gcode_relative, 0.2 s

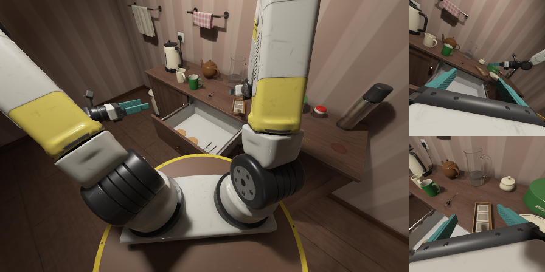R 645 -268 968, 80 -11 -59, -7 -99 8, 110. L 510 246 1010, 56 -82 -14, -76 -57 31, 110. Camera -57 -5 1400, 66 -5 -75, -7 -100 0

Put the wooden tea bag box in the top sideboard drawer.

T1 G91 G1 X-0.7 Y-2.2 Z-34.4 A2.4 B0.9 C-5.1 S110.0
